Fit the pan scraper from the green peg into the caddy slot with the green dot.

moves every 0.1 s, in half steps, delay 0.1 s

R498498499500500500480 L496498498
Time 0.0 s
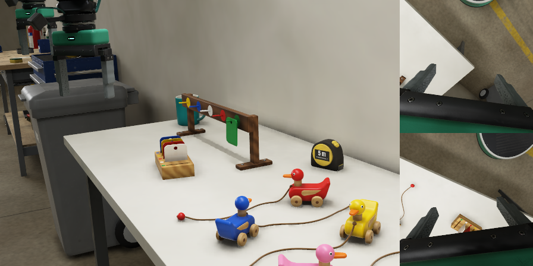C514 R440542499500600499413500550110e421454414 L382529615500600499414500550110e290485631

R506500505
R519502516500502500500
R539506530501506498500
R557510543502510496500
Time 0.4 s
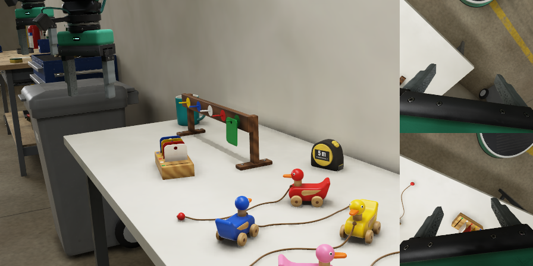C514 R443542501500600499414500551090e423455416 L381529615500600499414500550110e290485631

R569514550504516497500
R577516556504522495500e561514558
R581516558505526494500e557512562
R580516560506528492500e553512561
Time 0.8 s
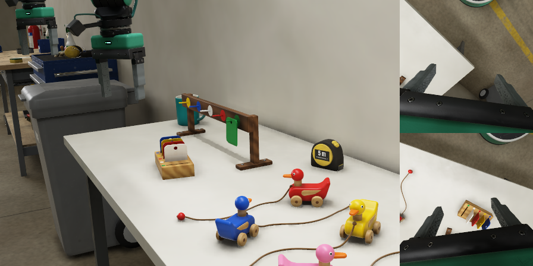C514 R459546512502600501421501561090e435457425 L382529615500600499414500550110e290485631

R579516557508528493500e549516561
R581518558508528493500e545516563
R582520556506530492500e543514569
R582522556506528492500e539512572 L498498499
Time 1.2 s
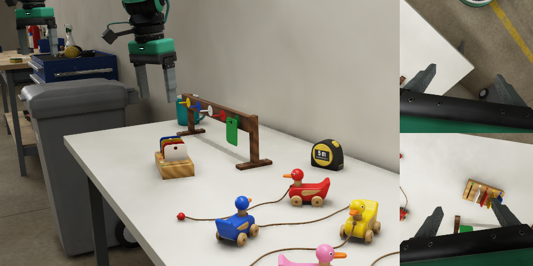C514 R476550525507600504435502576090e445460438 L381529615500600499414500550110e290485631

R580524555508528493500e536512574
R583526554508528493500e534512578
R576528549505524494500
R572532545505518494500
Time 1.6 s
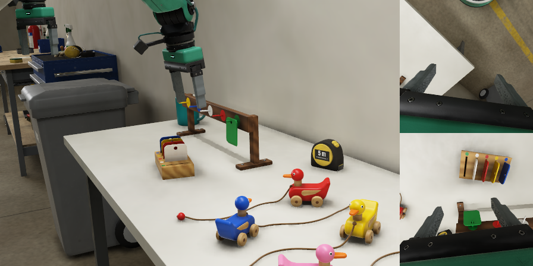C514 R494556536512599506452501588090e452462452 L382529615500600499414500550110e290485631

R558532536504512495500
R542528524
R522516515
R506504505501500498500
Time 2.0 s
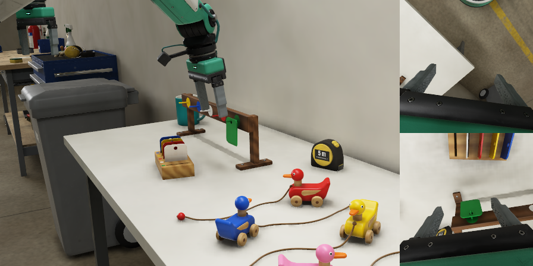C514 R505563543514599506459500591090e457467464 L382529615500600499414500550110e290484631

hold
hold
hold
hold
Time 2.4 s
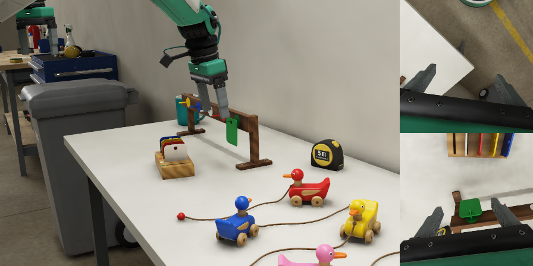C514 R506563544515599507459500591090e458468465 L382529615500600499414500550110e290484631

hold
R495494497
hold
hold
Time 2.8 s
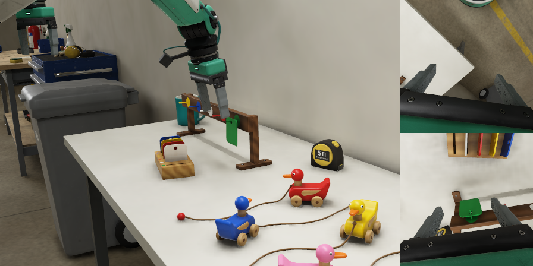C514 R505563543515599507459500591090e458467465 L382529615500600499414500550110e290484631

hold
R497500501500500500484
R505506504
R515512509
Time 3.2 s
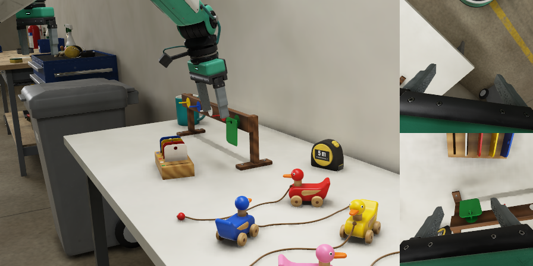C514 R506563544515599507459500591078e458467465 L382529615500600499414500550110e290484631

R524524514501500498500
R528534515
R526536515
R523532513
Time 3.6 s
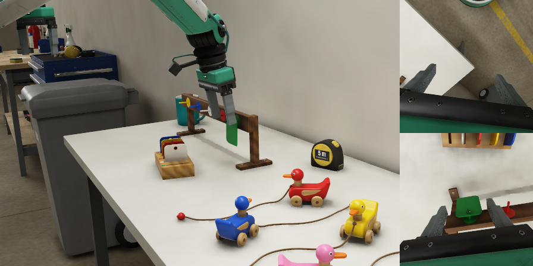C514 R511570547515599507459500591074e460471470 L382529615500600499414500550110e290484631

R516526508
R509518504
R504508502
hold
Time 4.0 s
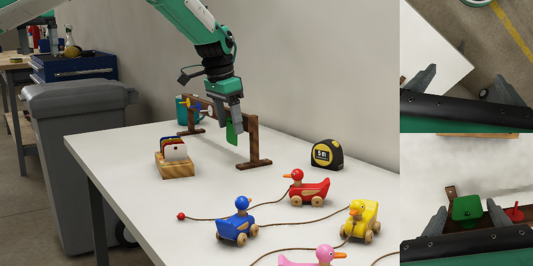C514 R515575549515599507459500591074e462475475 L382529615500600499414500550110e290484631

hold
hold
R496496498500498500460
R496496498500498500460
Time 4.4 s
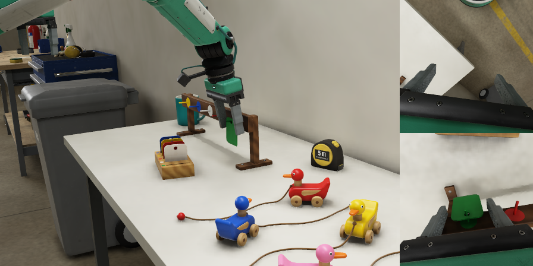C514 R515575549515599507458500591072e462476475 L382529615500600499414500550110e290484631

R496496498500500500460
R496496498500500500490
R496496498500500500490
R496498498500500500490
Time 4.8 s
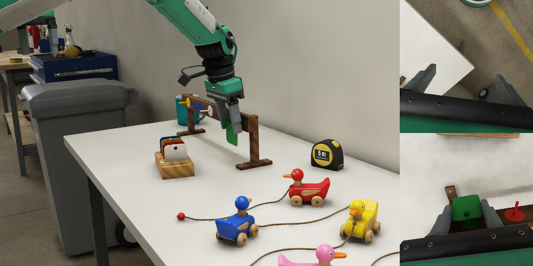C514 R515575549515599507458500591054e462476475 L382529615500600499414500550110e290484631

hold
hold
hold
hold
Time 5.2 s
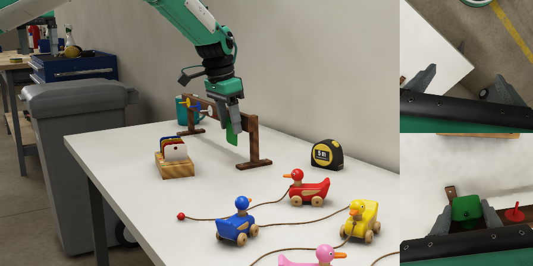C514 R515575549515599507458500591054e462476475 L382529615500600499414500550110e290484631

R486494496
R474490490
R464484483e491480487
R458482480500496500500
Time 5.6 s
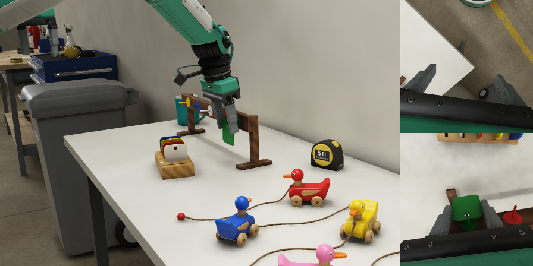C514 R512575547515599507458500591054e462475473 L382529615500600499414500550110e290484631

R458478482501482498500
R463478485501470498500
R471480486500464500500
R475484488500462500500
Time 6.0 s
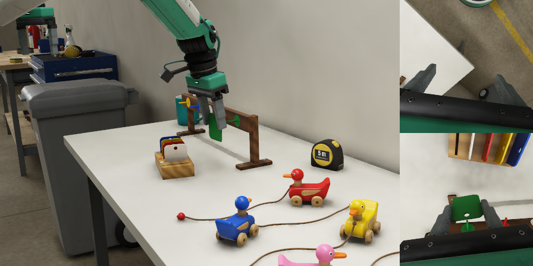C514 R504571544515598510445500583054e460471466 L382529615500600499414500550110e290484631

R476486491500462500500
R474486490500462500500
R475484488503462499500
R475486488503460499500
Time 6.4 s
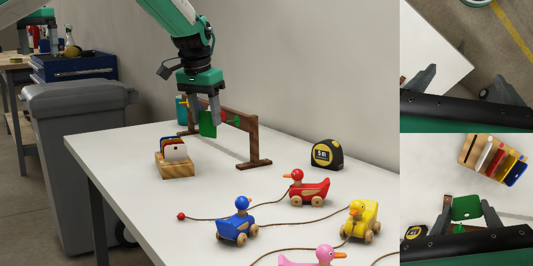C514 R500568542511598514424499565054e459474457 L382529615500600499414500550110e290485631

R475488488501462498500
R474488490500462500500
R475490488500462500500
R473492487501462498500e499518475
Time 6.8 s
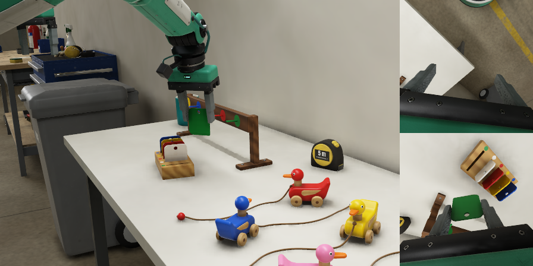C514 R495566539507598518409499541054e459478449 L382529615500600499414500550110e290485631

R473492487501462498500e498516477
R473492487502462501500e499520478
R474494485500462500500
R472498485501462498500
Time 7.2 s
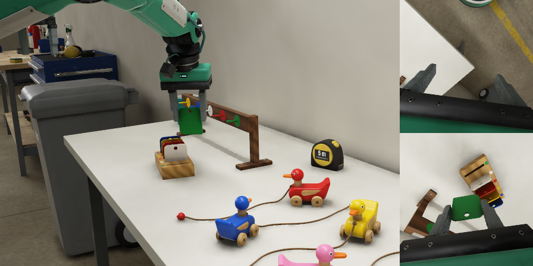C514 R490565537502598520401499514054e458483442 L382529615500600499414500550110e290485631

R470500484501462498500
R470500484502464501500
R468506483500470500500
R468510483500478500500
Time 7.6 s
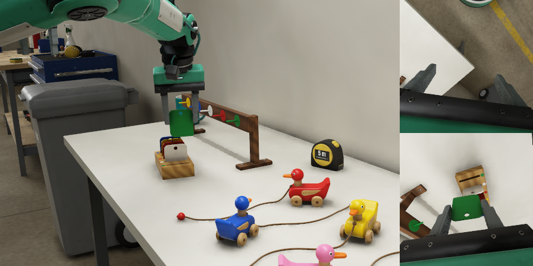C514 R485565534497598521401500487054e458489436 L382529615500600499414500550110e290484631

R477508487500488500500
hold
hold
hold
R500512496
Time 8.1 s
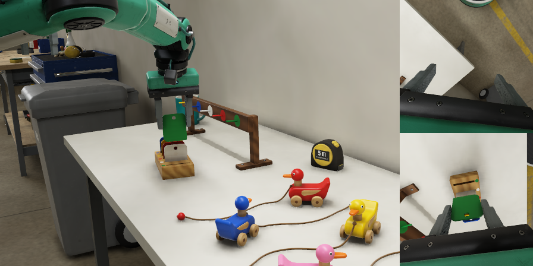C514 R481567532495598521402500480054e457493433 L382529615500600499414500550110e290484631

R502530492
R502544492500498500500
R501548494
R497542496
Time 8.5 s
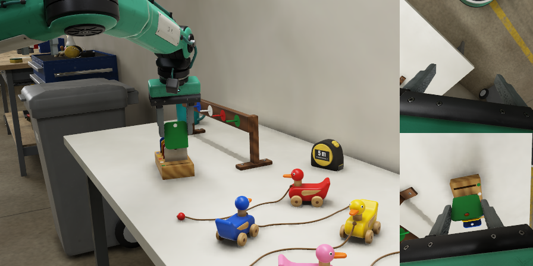C514 R482573531495598521402500479054e458495433 L382529615500600499414500550110e290484631

R496528498
R496512498
R495502496
hold
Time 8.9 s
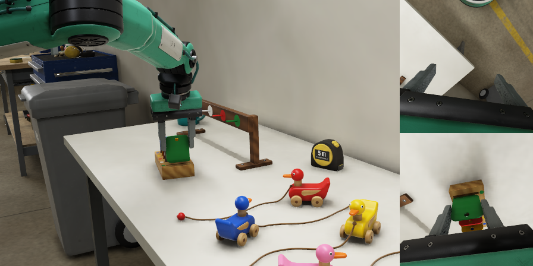C514 R482580531495598521402500479054e459499434 L382529615500600499414500550110e290484631

hold
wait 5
R497498496
R496502498
R495506497
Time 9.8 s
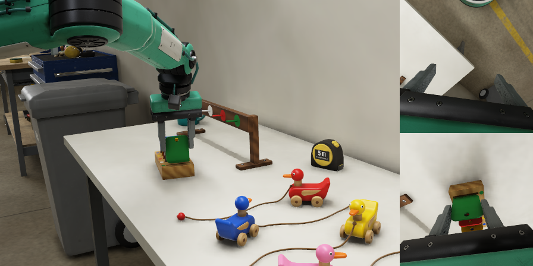C514 R482580531495598521402500479054e459499434 L382529615500600499414500550110e290484631

R495508497
R497508496
R497508496
R497510496
